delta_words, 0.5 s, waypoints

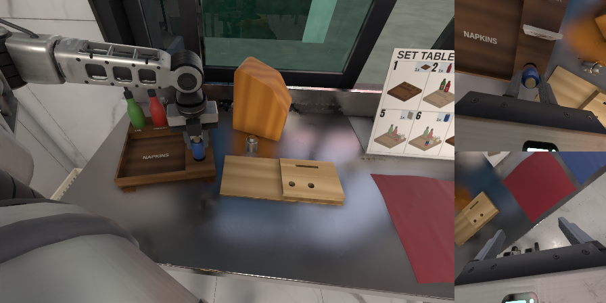R 383 217 63, 23 90 37, 85 0 -53, 110. L -81 381 386, -2 100 9, 99 1 15, 33. Base. Head 32 47. Camera 472, 0 73 68, 100 0 0

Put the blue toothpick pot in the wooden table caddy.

R right 0 L right 1 down 31 away 1 tipaway 0 close 6 B500500500 E499500
